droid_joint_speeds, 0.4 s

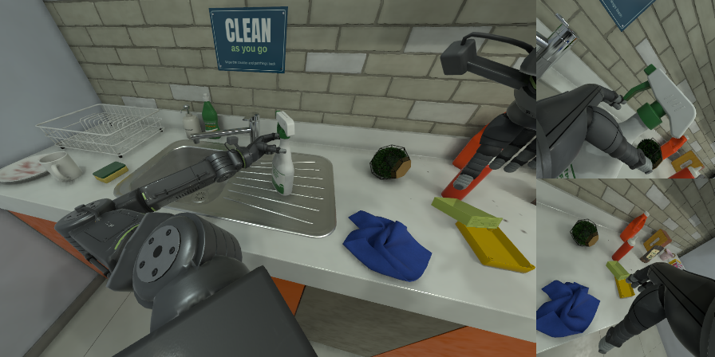R joints 141 4 -101 88 -76 81 -98, 448 91 310, 0 0 -100, 100 0 0, 81, tips 13 -10 103, 18 89 104, 3 90 105, -11 90 102, -24 88 86. L joints -63 47 63 128 37 -4 127, 396 475 188, 83 -55 7, -55 -84 0, 81, tips 12 9 104, 20 -88 105, 5 -88 106, -8 -34 56, -18 -33 50. Torso joints 703. Camera 96 75 462, 40 65 -64, 85 -52 0

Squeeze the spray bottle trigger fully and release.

[0.00, 0.00, 0.00, 0.00, 0.00, 0.00, 0.00, 0.00, 0.000, 0.000, 0.000, 0.000, 0.000, 0.000, 0.000, 0.000, 0.000, 0.000, 0.000, 0.000, 0.000, 0.000, 0.000, 0.75, -0.33, -0.21, 0.32, -0.44, -0.95, -0.05, 0.00, 0.000, 0.000, 0.000, 0.000, 0.000, 0.000, 0.000, 0.000, 0.000, 0.000, 0.000, 0.000, 0.000, 0.000, 0.000, 0.000]
